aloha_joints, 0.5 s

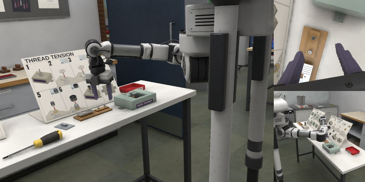R joints 52 87 -82 109 -99 105 125, 727 -26 924, 7 -18 -98, -94 -34 0, 59. Torso joints 623. Camera -114 725 1259, 63 -73 -28, -77 -63 -7
[0.916, 1.519, -1.428, 1.907, -1.729, 1.831, 2.177, 0.53, 0.623]

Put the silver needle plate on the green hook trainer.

[0.730, 1.435, -1.399, 1.731, -1.692, 1.768, 2.653, 0.53, 0.623]
